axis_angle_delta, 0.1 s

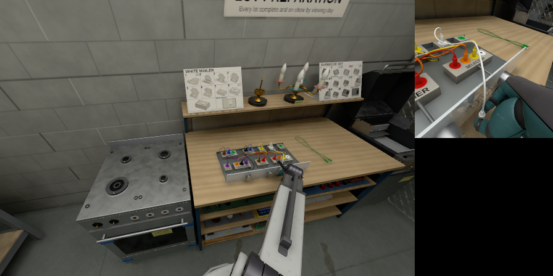R 535 -452 33, 37 22 -90, 29 -95 -12, 0, tips 16 42 122, 16 64 122, 7 34 71, -8 28 64, -17 31 56. Base. Camera 37 150 826, 77 -18 -61, -23 -97 0

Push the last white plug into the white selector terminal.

position: 0.0 0.0 0.0; gripper: 0.0; thumb: 0.0 0.0 0.0; index: 0.0 0.0 0.0; middle: 0.0 0.0 0.1; ring: 0.0 0.0 -0.1; little: -0.1 0.0 0.0
base: 0.0 0.0 0.0
